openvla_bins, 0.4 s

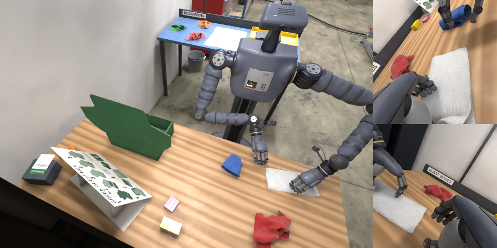R 421 195 1021, 19 87 45, -6 46 -88, 40, tips 15 19 124, 21 75 125, 4 75 125, -12 75 122, -28 77 109. L 597 318 989, -6 65 75, 93 -23 27, 72, tips 14 1 124, 21 -86 125, 4 -86 125, -13 -86 122, -27 -89 109. Base. Camera 962, 2 -65 -76

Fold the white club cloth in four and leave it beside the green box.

128 128 128 128 128 128 107 128 128 128 128 128 128 128 128 128 128 128 128 128 128 128 128 128 128 128 128 128 188 128 122 129 128 128 128 128 128 128 128 128 128 128 128 128 128 128 128
